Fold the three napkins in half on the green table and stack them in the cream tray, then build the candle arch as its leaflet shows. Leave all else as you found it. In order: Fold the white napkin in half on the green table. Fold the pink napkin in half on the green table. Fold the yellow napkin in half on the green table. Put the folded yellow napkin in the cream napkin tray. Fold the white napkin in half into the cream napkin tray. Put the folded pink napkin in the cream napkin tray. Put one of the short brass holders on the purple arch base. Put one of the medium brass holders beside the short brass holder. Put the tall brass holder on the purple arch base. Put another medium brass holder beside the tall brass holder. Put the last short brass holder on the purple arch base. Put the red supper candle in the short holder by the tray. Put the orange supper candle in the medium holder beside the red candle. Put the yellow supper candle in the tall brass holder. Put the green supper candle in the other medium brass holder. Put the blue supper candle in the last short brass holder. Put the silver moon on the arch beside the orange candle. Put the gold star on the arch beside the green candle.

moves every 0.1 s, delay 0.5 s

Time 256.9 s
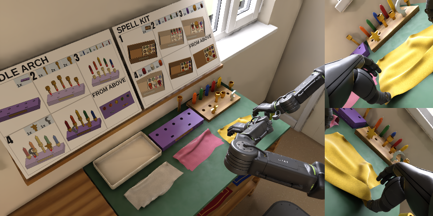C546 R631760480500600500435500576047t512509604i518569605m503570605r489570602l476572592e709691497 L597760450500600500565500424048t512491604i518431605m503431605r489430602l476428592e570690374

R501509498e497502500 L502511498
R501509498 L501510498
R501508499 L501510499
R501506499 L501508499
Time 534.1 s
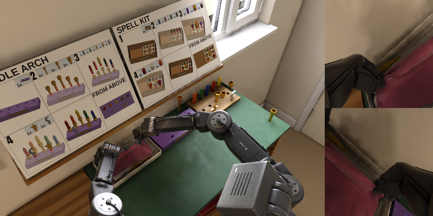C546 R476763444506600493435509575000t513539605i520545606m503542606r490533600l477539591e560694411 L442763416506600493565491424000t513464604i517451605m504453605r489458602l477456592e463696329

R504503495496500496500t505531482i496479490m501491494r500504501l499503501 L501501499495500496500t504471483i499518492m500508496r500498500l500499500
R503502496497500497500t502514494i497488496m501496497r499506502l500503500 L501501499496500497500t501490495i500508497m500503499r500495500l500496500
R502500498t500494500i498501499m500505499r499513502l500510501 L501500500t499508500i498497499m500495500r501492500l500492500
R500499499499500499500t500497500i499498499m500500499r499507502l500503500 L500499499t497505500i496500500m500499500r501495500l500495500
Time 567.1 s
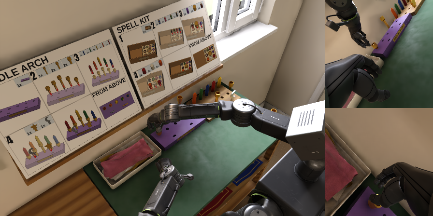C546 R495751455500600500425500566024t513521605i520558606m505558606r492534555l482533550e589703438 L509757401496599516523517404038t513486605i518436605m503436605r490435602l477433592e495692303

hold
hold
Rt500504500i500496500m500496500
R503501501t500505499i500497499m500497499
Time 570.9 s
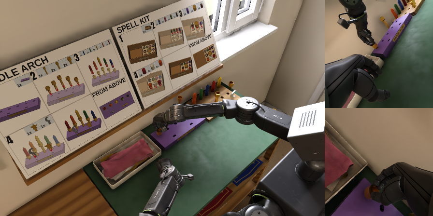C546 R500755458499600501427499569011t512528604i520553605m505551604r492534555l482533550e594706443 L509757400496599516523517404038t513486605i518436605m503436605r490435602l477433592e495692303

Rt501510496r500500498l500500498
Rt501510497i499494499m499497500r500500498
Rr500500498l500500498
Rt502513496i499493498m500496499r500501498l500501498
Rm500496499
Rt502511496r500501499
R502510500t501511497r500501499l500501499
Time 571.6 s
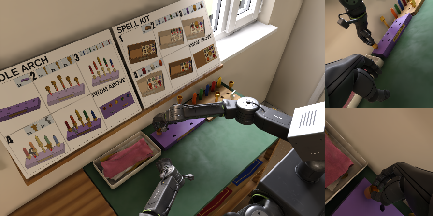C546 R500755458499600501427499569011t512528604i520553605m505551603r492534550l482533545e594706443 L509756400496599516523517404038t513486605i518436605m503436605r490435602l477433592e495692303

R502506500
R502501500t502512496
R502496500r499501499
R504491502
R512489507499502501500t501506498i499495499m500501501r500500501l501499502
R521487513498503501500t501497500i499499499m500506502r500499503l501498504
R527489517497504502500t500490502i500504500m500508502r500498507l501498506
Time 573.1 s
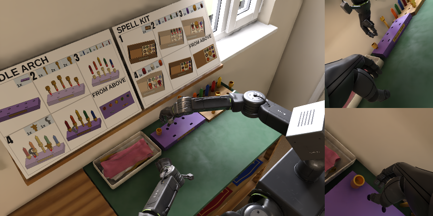C546 R510750465497600497431500573020t513523604i520556605m505556605r492534554l482533549e604705452 L509757401496599516523517404038t513486605i518436605m503436605r490435602l477433592e495692303

R539498527497506503500t500497500i500502500m500503500
R540498528497506503500e537500512
R540497529497507503500t500497500i500502500m500503500e538499510
R540498529497507503500i500502500e535497509
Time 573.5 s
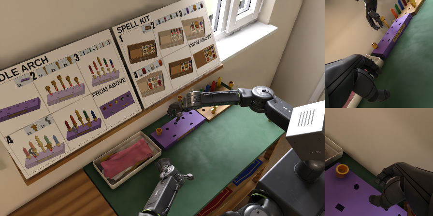C546 R522748474494600494436501577027t513520604i520560605m505559605r492534555l482533550e618704460 L509757401496599516523517404038t513486605i518436605m503436605r490435602l477433592e495692303

R540498529497507503500t500497500i500503500m500502500
R540498529498506503500
R540497529498506503500t500498500i500502500m500502500
R540497528498506503500
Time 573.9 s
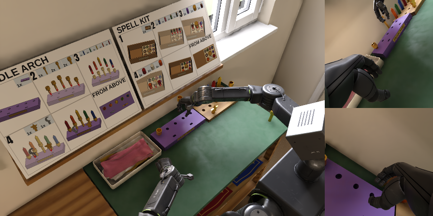C546 R532748482490599492441501581032t512517604i520562605m505562605r492534555l482533550e627705464 L509757401496599516523517404038t513486605i518436605m503436605r490435602l477433592e495692303

R539498528498506502500i500501500
R537498527499506502500
R535498527499506502500
R534498526499506502500
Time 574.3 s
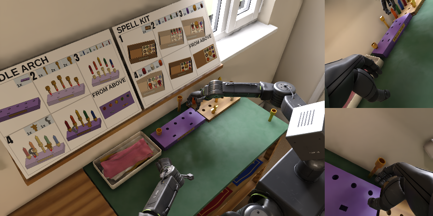C546 R547747493485598490448501586038t512514604i520565605m505565605r492534555l482533550e643705467 L509757401496599516523517404038t513486605i518436605m503436605r490435602l477433592e495692303

R532498525499506502500t500499500i500501500e521497498
R531498524499505501500e518497498
R530499523500505501500e517496498
R529500523500505501500
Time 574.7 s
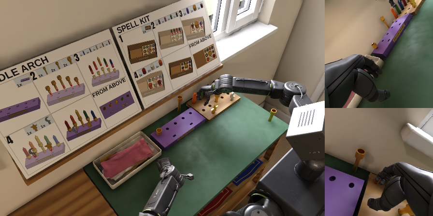C546 R559747502481598489455501589040t512513604i520566605m505566605r492534555l482533550e654705467 L509757401496599516523517404038t513486605i518436605m503436605r490435602l477433592e495692303

R527502522500504501500
R525503522500503501500
R522505519
R515504512
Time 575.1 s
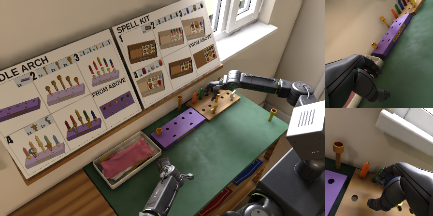C546 R570746511479597489460502592041t512513604i520566605m505566605r492534555l482533550e661704466 L509757401496599516523517404038t513486605i518436605m503436605r490435602l477433592e495692303

hold
hold
hold
R500499499
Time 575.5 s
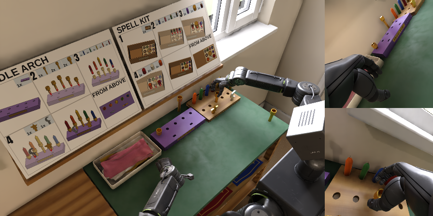C546 R578747518477597490464501593041t512512604i520567605m505566605r492534555l482533550e664704466 L509757401496599516523517404038t513486605i518436605m503436605r490435602l477433592e495692303

hold
hold
R499499499
R499499498
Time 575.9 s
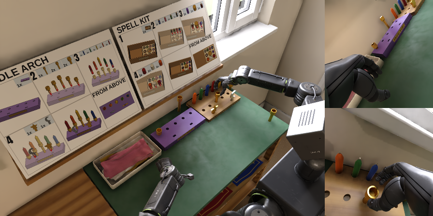C546 R581748521477597490465501594041t512512604i520567605m505566605r492534555l482533550e666704465 L509757401496599516523517404038t513486605i518436605m503436605r490435602l477433592e495692303

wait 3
R501503499
R501506499i500499500
R501509500500500501500
R501510500t500501500m500499500
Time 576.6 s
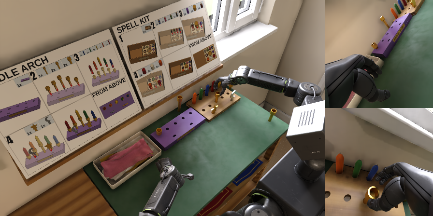C546 R581748521477597490465501594041t512512604i520567605m505566605r492534555l482533550e666704465 L509757401496599516523517404038t513486605i518436605m503436605r490435602l477433592e495692303

R502510500
R502510499
hold
hold
hold
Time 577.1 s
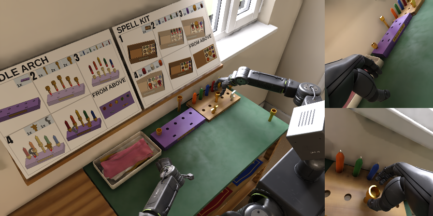C546 R581750521477597490465501594041t512512604i520566605m505566605r492534555l482533550e666705465 L509757401496599516523517404038t513486605i518436605m503436605r490435602l477433592e495692303

hold
Rt500503500i500497500m500497500
Rt500505500i500495500m500495500
Rm500495500
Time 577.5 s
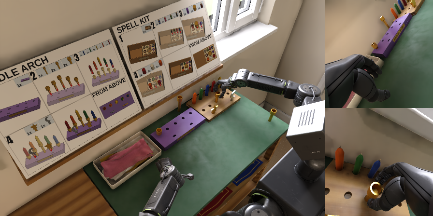C546 R581753521476597490465501594040t512513604i520566605m505565605r492534555l482533550e666706465 L509757401496599516523517404038t513486605i518436605m503436605r490435602l477433592e495692303

Rt500504500i500495500m500495500
Rt500504500i500495500m500495500
Rt500504500i500495500m500495500
Rt500504500i500495500m500495500
Rt500499500i499500500m500495500
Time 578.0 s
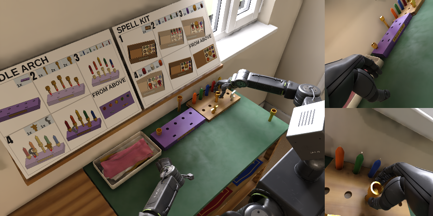C546 R581753521476597490465501594033t512516604i520562605m505562605r492534555l482533550e666706465 L509757401496599516523517404038t513486605i518436605m503436605r490435602l477433592e495692303

Rt501504499i500499499m500498499
Rt501511498i499496499m500497498r500500498l500500498
Rt501515496i500494498m500496497l501500498
Rt501511497i499495499m500496498r500500497
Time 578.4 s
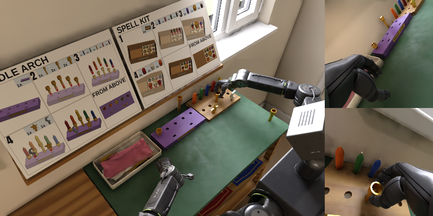C546 R581753521476597490465501594024t512520605i520557605m505556606r492534555l482533550e666706465 L509757401496599516523517404038t513486605i518436605m503436605r490435602l477433592e495692303

Ri499494499m500495499l501501498
Rt501510498r500500498
Rm499494498r500500498l500500498
Rt501511498r500500498l500500498
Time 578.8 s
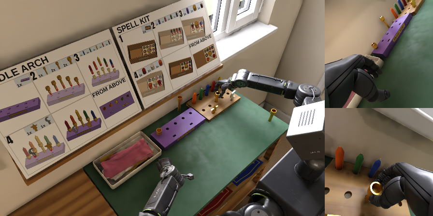C546 R581753521476597490465501594022t513521604i520557605m505555605r492534554l482533549e666706465 L509757401496599516523517404038t513486605i518436605m503436605r490435602l477433592e495692303

Ri500494498r500500498
Rt501512497i500493498m500495498r500500498l500500498
Rt501513497r500501498
R500497499l500501499
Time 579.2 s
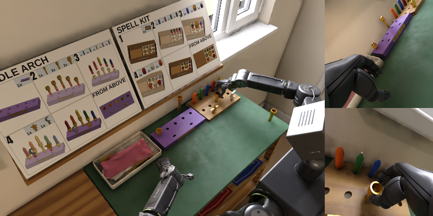C546 R581753521476597490465501594022t513521604i520556605m505555605r492534551l482534546e666706465 L509757401496599516523517404038t513486605i518436605m503436605r490435602l477433592e495692303

R500494499m500494498r500501499l500501499
R500490499t501514496r500501499
R501488499i498493498l500501499
R501487499r500501499
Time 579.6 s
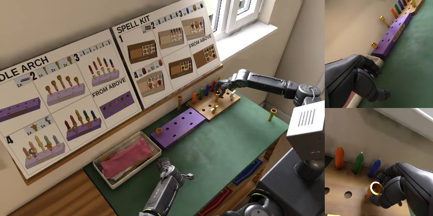C546 R581753521476597490465501594021t513521604i520556605m505554605r492534549l482533544e666706465 L509757401496599516523517404038t513486605i518436605m503436605r490435602l477433592e495692303

R501486499
R497487496t502514496i499492498
R490488491501499501500t502515496
R483489486
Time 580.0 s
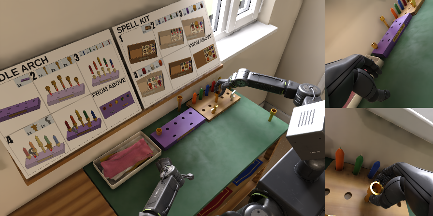C546 R581752521476597490465501594021t512521604i520556605m505554605r492535548l482534543e666706465 L509757401496599516523517404038t513486605i518436605m503436605r490435602l477433592e495692303

R480490484501498500500
R478492482501498500500e487496503
R477494481500497500500
R476496480
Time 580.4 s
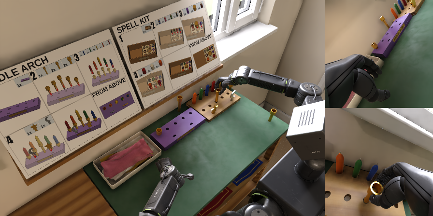C546 R580747520476597490465501594021t512521604i520556605m505555605r492536547l482535543e666705465 L509757401496599516523517404038t513486605i518436605m503436605r490435602l477433592e495692303

R474497479500497500500
R473498479500497500500
R472498478500496500500
R471498477
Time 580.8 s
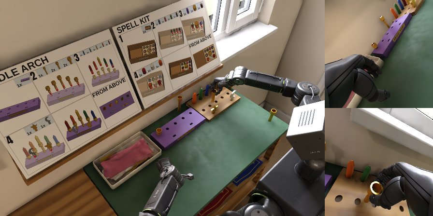C546 R573744515476597491463499593021t512521604i520556605m505555605r492536547l482535543e662704466 L509757401496599516523517404038t513486605i518436605m503436605r490435602l477433592e495692303

R470498476500496501500
R469498475
R468498475500496500500e474499500
R468499474500496500500e471497500
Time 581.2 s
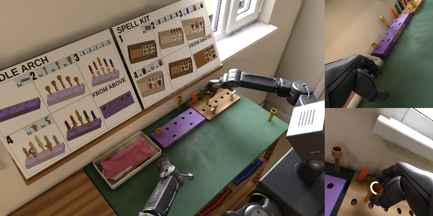C546 R564744508476597490459500591021t512521604i520556605m505555605r492536547l482535543e657704467 L509757401496599516523517404038t513486605i518436605m503436605r490435602l477433592e495692303

R467499474500496500500
R468499474500496501500
R468499474500496501500
R468499475500496500500
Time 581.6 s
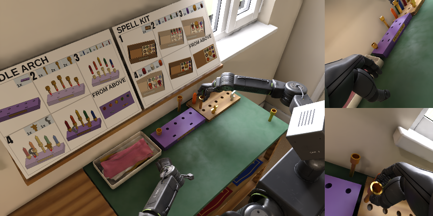C546 R553744500476597489456500590021t512521604i520556605m505555605r492536547l482535543e649705467 L509757401496599516523517404038t513486605i518436605m503436605r490435602l477433592e495692303

R468500475500497500500
R469499475501497500500
R470499476501497501500
R471499477500497501500
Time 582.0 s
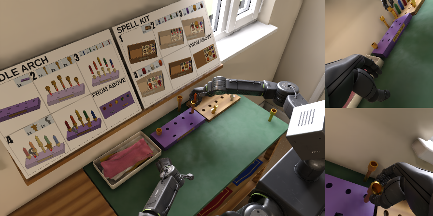C546 R544744493477597488452500588021t512521604i520556605m505555605r492536547l482535543e642704467 L509757401496599516523517404038t513486605i518436605m503436605r490435602l477433592e495692303

R472500478500497501500
R474500478500497500500e473499491
R475500479500497500500e475496491
R476500480500497500500
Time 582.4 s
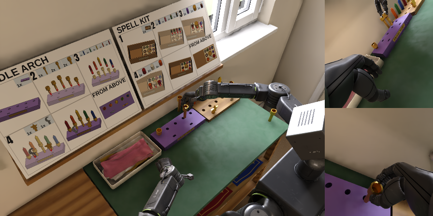C546 R533744484478597487449500586021t512521604i520556605m505555605r492536547l482535543e632705465 L509757401496599516523517404038t513486605i518436605m503436605r490435602l477433592e495692303

R477500481500497500500
R478501482500497500500
R479501482500497501500
R483501485
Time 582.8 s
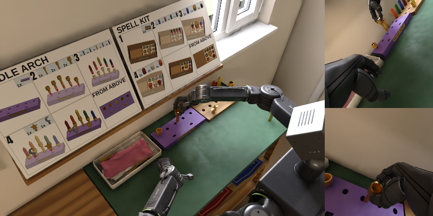C546 R523744477478597486446500584021t512521604i520556605m505555605r492536547l482535543e623706462 L509757401496599516523517404038t513486605i518436605m503436605r490435602l477433592e495692303

R490500491
R496499496
R500499499501500500500
hold
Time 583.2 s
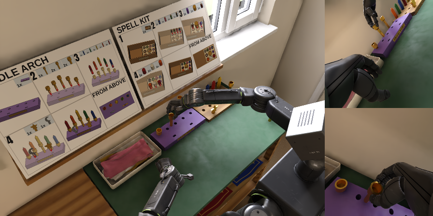C546 R514745470479597485443500582021t512521604i520556605m505555605r492536547l482535543e613705458 L509757401496599516523517404038t513486605i518436605m503436605r490435602l477433592e495692303

hold
hold
R502499500
R502500501
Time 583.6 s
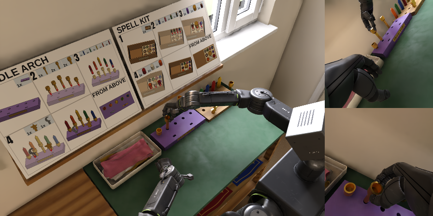C546 R511745468478596485442500581021t512521604i520556605m505555605r492536547l482535543e611705457 L509757401496599516523517404038t513486605i518436605m503436605r490435602l477433592e495692303

R502501501499500501500
R502502501
hold
R502501501
R502502500
R502503500
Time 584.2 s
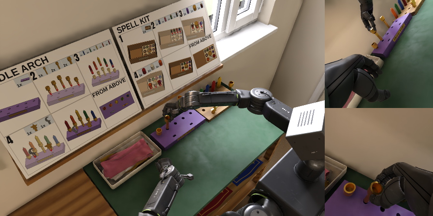C546 R511745468479597486442499581021t512521604i520556605m505555605r492536547l482535543e611705457 L509757401496599516523517404038t513486605i518436605m503436605r490435602l477433592e495692303

R502504500
R502504500
R501504500
R501504500
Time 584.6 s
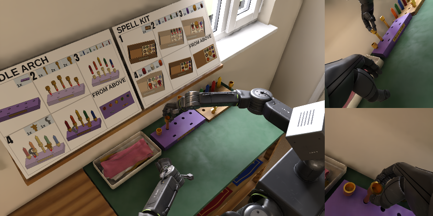C546 R511746468478596485442499581021t512521604i520556605m505555605r492536547l482535543e611706457 L509757401496599516523517404038t513486605i518436605m503436605r490435602l477433592e495692303

R501504499
R502504499
R502504500
R502504500
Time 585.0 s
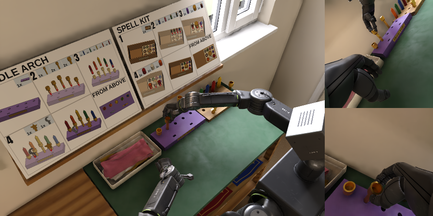C546 R511747468478596485442499581021t512521604i520556605m505555605r492536547l482535543e611707457 L509757401496599516523517404038t513486605i518436605m503436605r490435602l477433592e495692303

R501504500
R501504500
R501504500
R502504500
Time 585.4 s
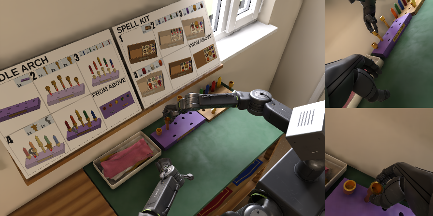C546 R511749468478596485442499581021t512521604i520556605m505555605r492536547l482535543e611707457 L509757401496599516523517404038t513486605i518436605m503436605r490435602l477433592e495692303

R502504500
R502504500
R502504499
R501505499
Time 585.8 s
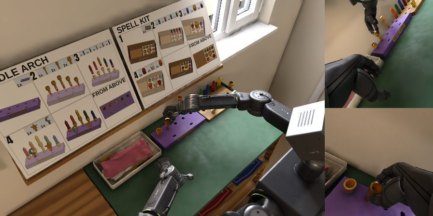C546 R511751468478596485442499581021t512521604i520556605m505555605r492536547l482535543e611709456 L509757401496599516523517404038t513486605i518436605m503436605r490435602l477433592e495692303

R501499500
hold
hold
hold
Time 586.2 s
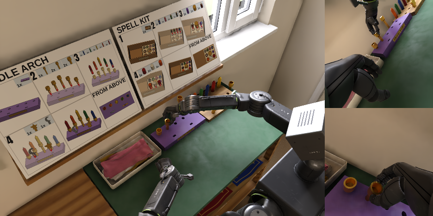C546 R511752469478596485442499581021t512521604i520556605m505555605r492536547l482535543e611709456 L509757401496599516523517404038t513486605i518436605m503436605r490435602l477433592e495692303

hold
hold
Rt500508499i499494499m500496499
Rt500501500i500499500m500499500
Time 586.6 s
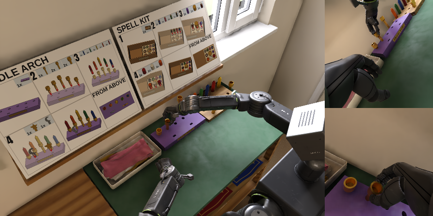C546 R511752469478596485442499581021t513521604i520556605m505555605r492536547l482535543e611709456 L509757401496599516523517404038t513486605i518436605m503436605r490435602l477433592e495692303

Rt500499500i500501500m500501500
Rt500499500i500502500m500502500
hold
hold
Rt500497500i500503500m500503500
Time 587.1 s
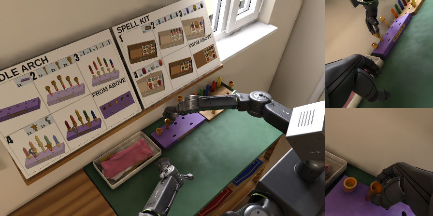C546 R511752469478596485442499581022t513521604i520556605m505555605r492536547l482535543e611709456 L509757401496599516523517404038t513486605i518436605m503436605r490435602l477433592e495692303

R502499499
Rt500498500m500504500r500500501l500500501
Rr500499503l500499503
Rl501497504
Rr500499505l500499503
